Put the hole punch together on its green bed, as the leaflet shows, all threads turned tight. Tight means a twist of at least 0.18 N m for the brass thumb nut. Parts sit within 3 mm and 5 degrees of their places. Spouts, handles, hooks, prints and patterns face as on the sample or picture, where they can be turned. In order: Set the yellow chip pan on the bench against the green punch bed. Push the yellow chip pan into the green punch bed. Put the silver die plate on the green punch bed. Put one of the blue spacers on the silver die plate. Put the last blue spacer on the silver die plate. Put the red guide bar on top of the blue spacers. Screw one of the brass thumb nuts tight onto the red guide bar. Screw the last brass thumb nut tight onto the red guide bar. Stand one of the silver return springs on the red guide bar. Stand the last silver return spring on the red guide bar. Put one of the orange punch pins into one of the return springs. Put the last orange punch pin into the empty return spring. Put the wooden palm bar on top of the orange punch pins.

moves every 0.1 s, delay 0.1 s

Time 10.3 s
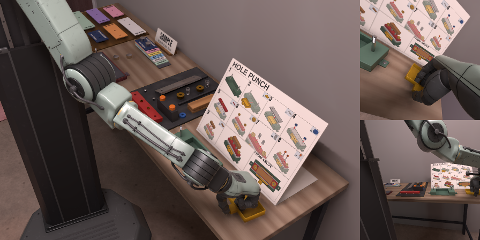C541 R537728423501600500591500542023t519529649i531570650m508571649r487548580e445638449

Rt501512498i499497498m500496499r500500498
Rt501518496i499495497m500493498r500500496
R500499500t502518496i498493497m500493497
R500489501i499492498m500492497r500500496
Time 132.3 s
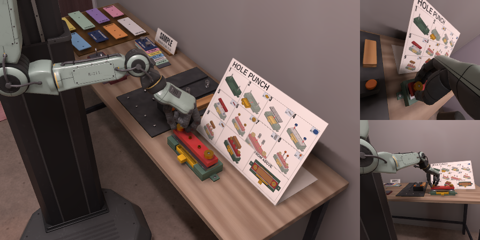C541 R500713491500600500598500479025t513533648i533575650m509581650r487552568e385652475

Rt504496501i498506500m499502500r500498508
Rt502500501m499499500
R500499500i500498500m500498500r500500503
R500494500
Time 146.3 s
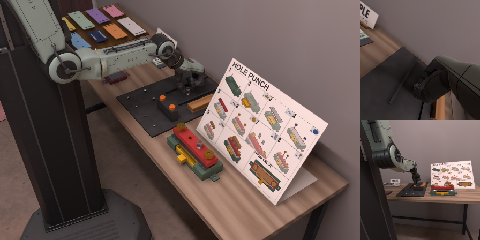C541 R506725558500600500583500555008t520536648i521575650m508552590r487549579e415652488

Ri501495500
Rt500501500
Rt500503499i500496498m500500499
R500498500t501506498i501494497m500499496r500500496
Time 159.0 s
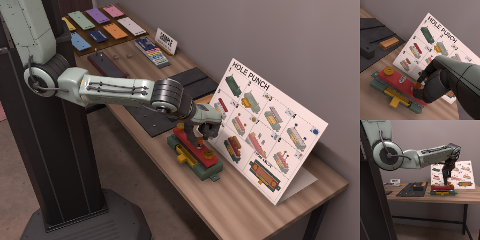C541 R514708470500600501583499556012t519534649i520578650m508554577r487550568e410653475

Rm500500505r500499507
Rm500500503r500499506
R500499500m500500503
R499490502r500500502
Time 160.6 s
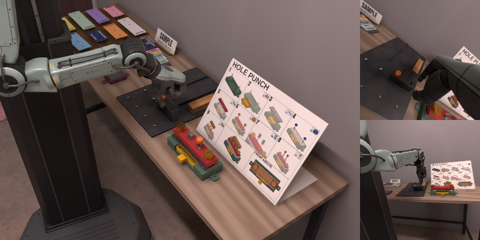C541 R488707518500600500583500555016t519531649i520582650m508552590r487548579e383651473

R485503527
R491502517
R496501508
hold
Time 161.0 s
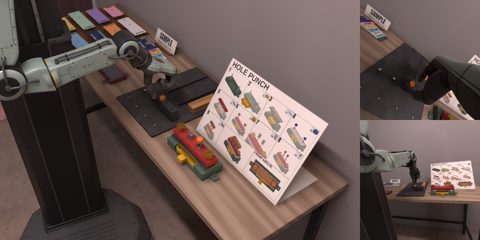C541 R481708530500600500583500555016t519531649i520582650m508552590r487548579e383651469

hold
R503506504
R506512508
R507514507
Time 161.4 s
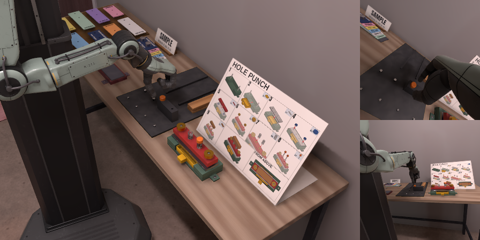C541 R481709532499600500583500555016t519531649i520582650m508552590r487548579e384651469

R505513505
R502512503
R500509501
R499505500
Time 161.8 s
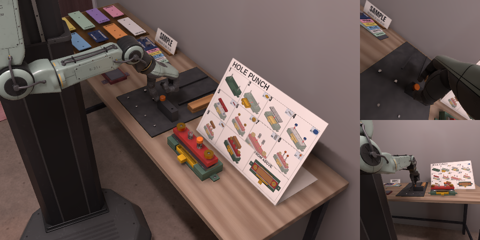C541 R484715534499600500583501555016t519531649i520582650m508552590r487548579e387652471

hold
hold
hold
Rt500504500i500495500
Rt500505500i500493500
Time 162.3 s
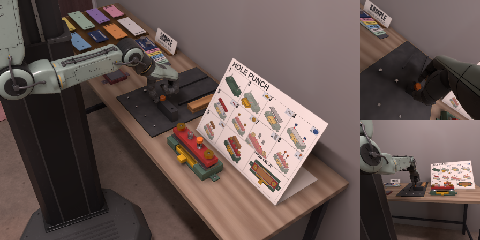C541 R483716534499600500583500555016t519531649i520582650m508552590r487548579e387652471

Rt500505500i501493500
Rt500504500i501493500
Rt500504500i501493500
Rt500500499i500497499
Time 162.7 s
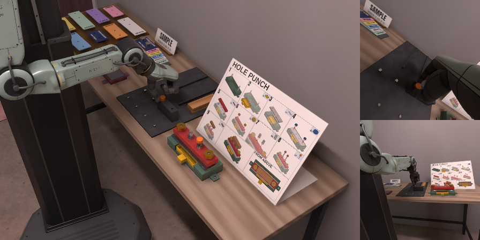C541 R483716534499600500583500555008t519536649i521574651m508552590r487548579e387652470

Rt501507498i501492497m500500498r500500499
Rt501514496i502486495m500499496r500500496
Rt502519495i503482494
Ri503483494m500500496r500500496
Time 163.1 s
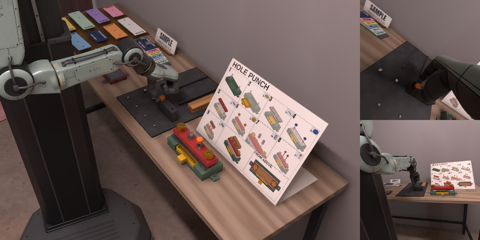C541 R483716534499600500583500555006t520537648i521572650m508552588r487548578e387652470

R500494500i503482494m500500496r500500497
R500484500m500500496r500500497
R501476499m500500496r500501497
R501472499
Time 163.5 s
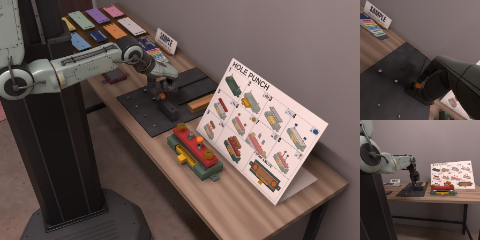C541 R483713534500600501583500555005t520538648i521572650m508552583r487548573e387652470

R504473491m500500496r500501497
R510478476
R516485463m500500497r500501497
R519490457
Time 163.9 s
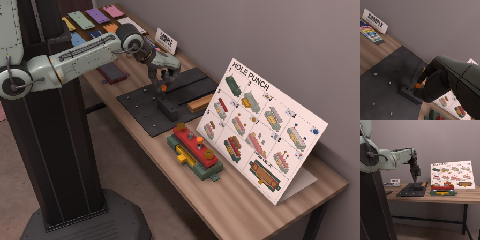C541 R486702529500600501583500555005t520538649i521572650m509552579r487550570e386652471

R521492454m500501498r500501498
R522492453
R522492452
R522492450
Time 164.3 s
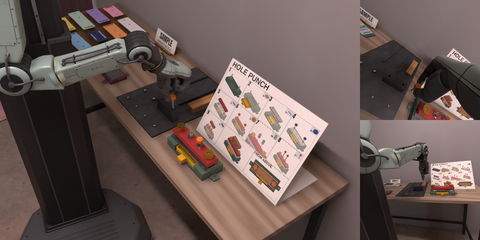C541 R495697509499600501583500556005t520538649i521572650m509553576r487551568e388652477

R523492450
R520493456
R516494464
R511500476
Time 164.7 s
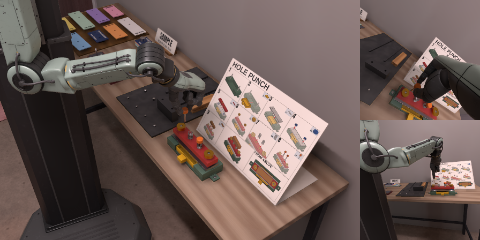C541 R504694488500600501583500556005t520538649i521572650m509553576r487551567e398653479

R506504487
R502504495
hold
hold
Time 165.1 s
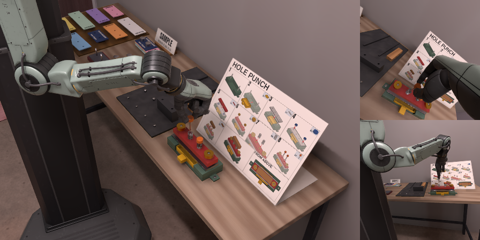C541 R507695480499600501583500555005t520538649i521572650m509553576r487551567e403653478

R501505501499500500500
R501510501
R500512501
R500511500
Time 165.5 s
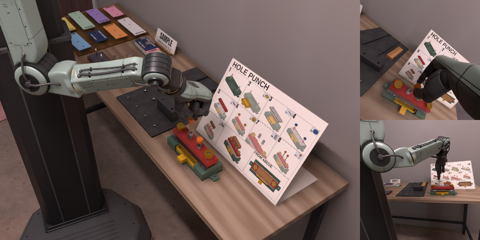C541 R507697481499600500583501555005t520538649i521572650m509553576r487551567e402653478

R500510500
R500508500
R500506500
R500505500
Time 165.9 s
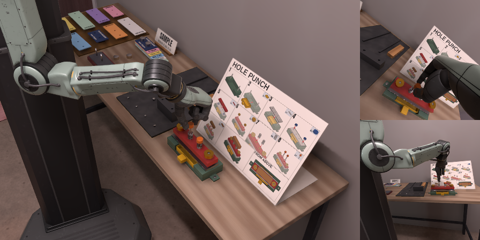C541 R507702481499600500583501555005t520538649i521572650m509553576r487551567e402653478

hold
hold
hold
R500506500
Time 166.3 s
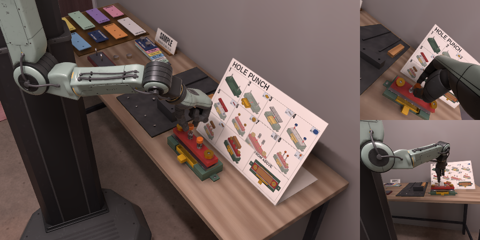C541 R507703481499600500583501555005t520538649i521572650m509553576r487551567e402653478

R500511500
R500510500
R500506500
R500503500
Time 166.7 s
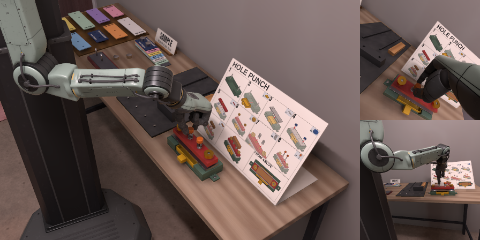C541 R507707481499600500583501555005t520538649i521572650m509553576r487551567e402653478

hold
hold
Rt501513496i502487496m500501500r500501500
Rt501505499i501496499m500501500
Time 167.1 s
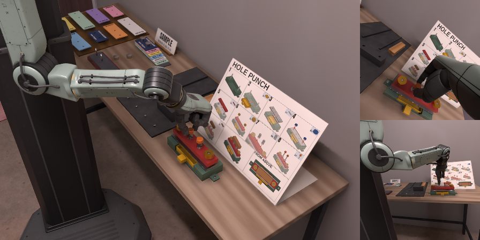C541 R507707481499600500583501555005t520538649i521572650m509553576r487551567e401653478

Rt500499500i500501500m500499500r500499500
Rm500499500r500499500
Rt500499500
Rt500499500i500500499
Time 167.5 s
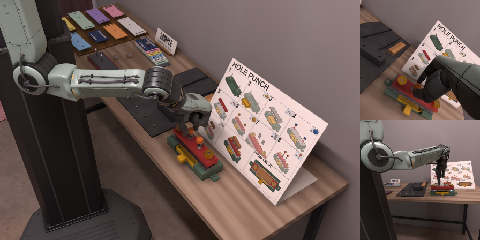C541 R507707481499600500583501555008t520536649i521574651m509553576r487551567e401653478

Rt500497500i499503500
Rt500494500i499508500m500500502r500499504
Rm500499505r500499506
Rt500498500i499504500m499500510r500499506
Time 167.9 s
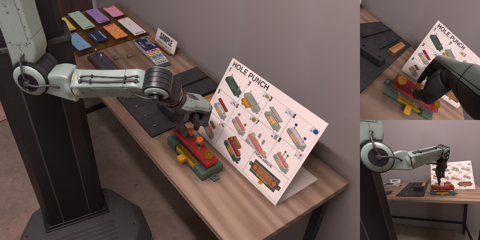C541 R507707481499600500583501555015t519532649i520579650m509553577r487550569e401653478

Rt500501500i500501500m499500508r500499507
Rr500499506
R500499500m500500504r500499505
R500493500
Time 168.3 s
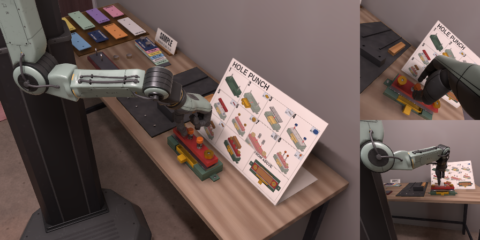C541 R507707481499600500583501555016t520531649i520581650m508552586r487548578e401653478

R500487500
R500486500m500500502
R500489500
R500494500
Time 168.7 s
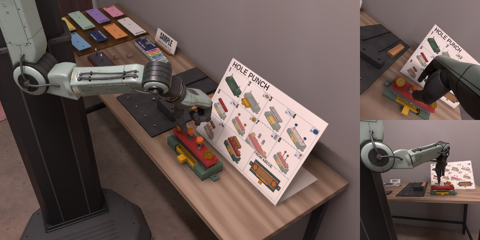C541 R507702481499600500583501555016t520531649i520581650m508552589r487548579e402653478

hold
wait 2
Rt500496501i500506501m500501505
Rt499482502i502518502m499507526
Rt500467501i505533501m498533551
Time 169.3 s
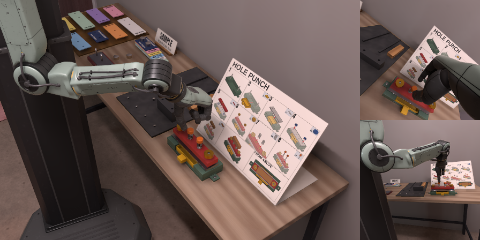C541 R507701481499600500583501555019t519530649i520585651m508552593r487548579e402653478

Rt501466499i509535498m497556551
Rt501472497i507522498m500564533
Ri506512497m504544510
Rm503522501
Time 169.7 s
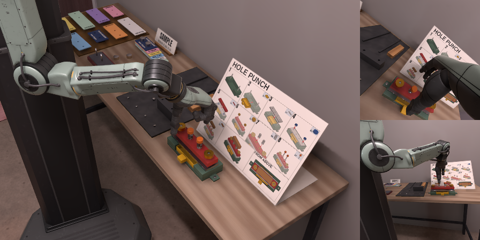C541 R507701481499600500583501555107t520491649i529621650m506613650r487548579e402653478

hold
hold
R498499508500505500500t500506501i500495501m500498500
R495497517500511500500t500509501i500492501m500494500
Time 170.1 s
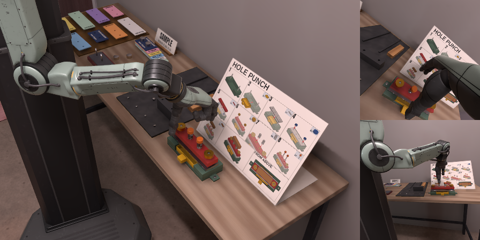C541 R507701481499600500584501554115t520487648i531625649m508625650r487548579e402653478

R493496525500515500500t500512501i500489501m500491500
R492496530500518500500t499511500i500489500m500489500
R491496531500519500500t499511500i500490500m500489500
R492496530500519499500t500511500i500490500m500489500
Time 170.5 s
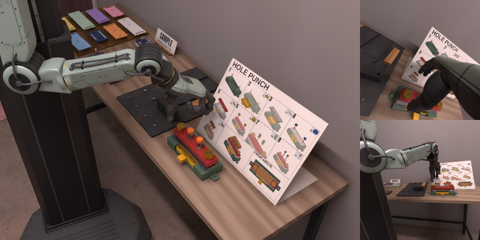C541 R504700493499600500595501532092t520502649i531611650m508614650r487548579e394653478

R493496529501518499500t500511500i500490500m500489500
R494497528501518500500t500511500i500489500m500489500
R495498528500518500500t500510500i500489500m500489500
R496500528500518500500t500509500i500489500m500489500
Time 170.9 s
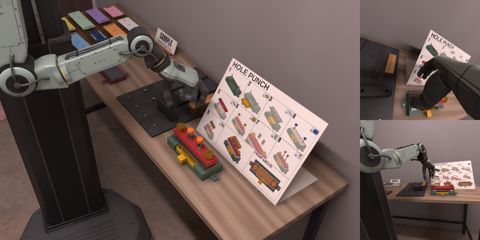C541 R501698506499600500600501504065t519515649i531598650m508601650r487548579e390653475

R499502528501519500500t500507500i500495500m500495500
R503506529501521500500t500502500i500496500m500495500
R506509530500523500500t500502500m500496500
R512514530500525500500t500502499i500496499m500497499
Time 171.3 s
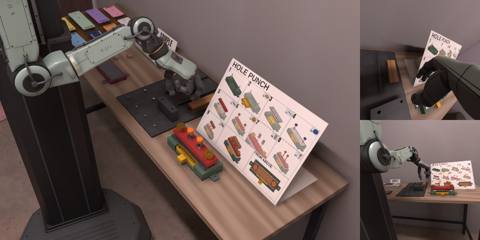C541 R501700518500600500596500473050t519522649i531590650m508592650r487548579e397653476

R517520530500525501500t500500499i500500499m500499500
R518521528500524501500t500501500i500501500m500499500
R518519524500522500500
R517518522501520500500t500500501
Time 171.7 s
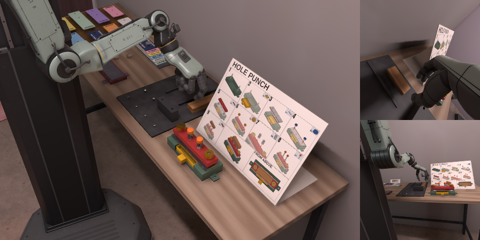C541 R509709531500600499579500439047t519523648i531589650m508590650r487548579e414652489

R515517520501519500500
R514516519500518500500
R512513515500514500500
R508509510500510500500
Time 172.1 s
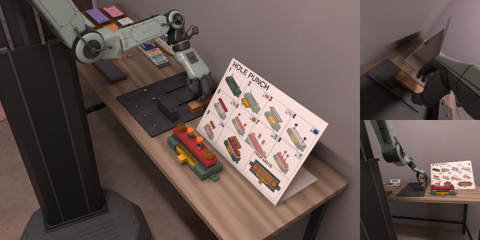C541 R515716540500600500559500419047t519523649i531590650m508589650r487548579e429645504

R503504505500505500500
hold
R499500500
hold
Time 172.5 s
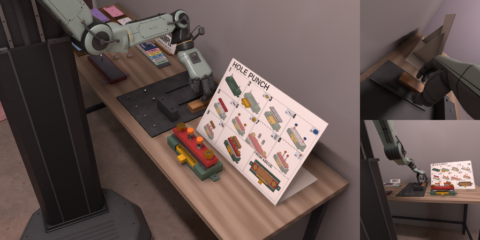C541 R517718542500600500553500415047t519523649i531590650m508589650r487548579e435642509

R501501500
R504505497
R507510493500501500500
R508513493
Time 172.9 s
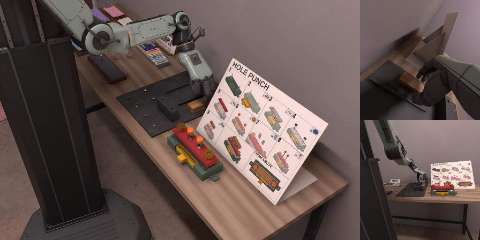C541 R518720541500600500553500415047t519523649i531589650m508589650r487548579e435642510

R506514495
R503512498
R500510499
R499506499
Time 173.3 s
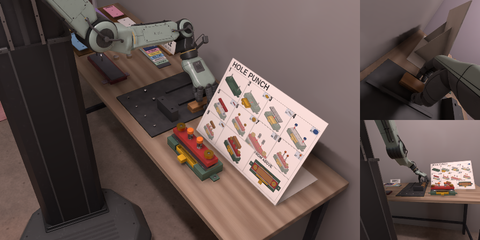C541 R520725539500600500553500415047t519523649i531589650m508589650r487548579e438640511

hold
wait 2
Rt500502500i500499500m500499500
Rt500506500i500495500m500496500
Ri500495500m500495500
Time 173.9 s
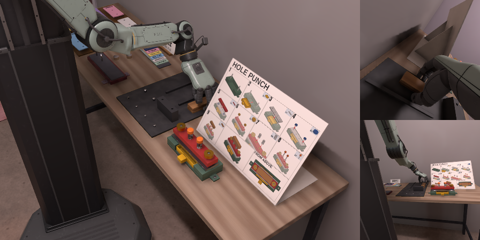C541 R520726539500600500553500415046t519524649i531589650m508588650r487548579e438640511

Rt500506500i500495500m500495500
Rt500505500i500495500m500495500
Rt500505500i500495500m500495500
Rt500500499i500495500m501500500
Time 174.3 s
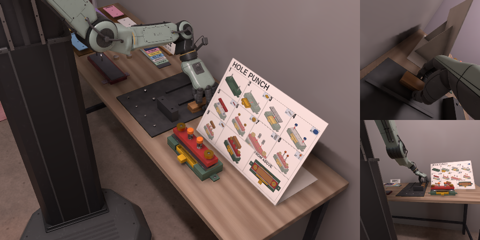C541 R520726539500600500553500415033t520530649i531583650m508583650r487548579e438640511

Rt500508498i499497499m500497499
R500500500t501519495i499493498m500493497r500501497
Rt503528492i498490497m499488496r500500496
R500499500i499488497
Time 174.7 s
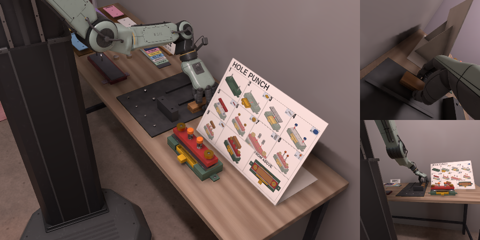C541 R520726539500600500553500415031t519532649i531581650m508582650r487549578e438640511

R500490500500499500500m499487496r500500497
R498479499500497500500i499487497r500500497
R493476495501491500500r500500497
R488480492501485500500r500501497
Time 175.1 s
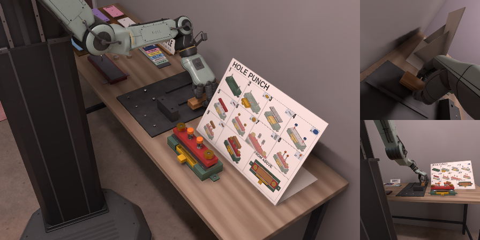C541 R519720539500600500556500417030t520532648i531581650m508581650r487548574e436642509

R486482490500483500500r500501497
R485481489500480500500
R483480488500478500500r500501497
R482479487500476500500
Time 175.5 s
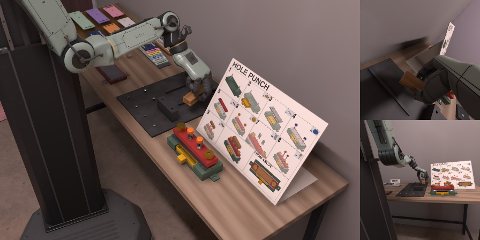C541 R513712535499600501577501437030t520532648i531581650m508581650r487549570e423649497

R482477482500474500500
R483478477500472500500r500502499
R489483472500474500500
R494489469500477500500
